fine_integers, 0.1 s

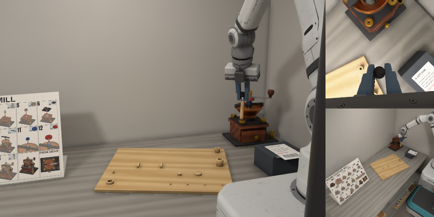R 616 -94 228, 21 -17 -96, -66 -75 -1, 16. Base. Camera -391 449 488, 94 -23 -26, -25 -97 -3
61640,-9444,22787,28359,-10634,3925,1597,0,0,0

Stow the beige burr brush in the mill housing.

64423,-13586,25005,29000,-8745,4316,874,20,0,0
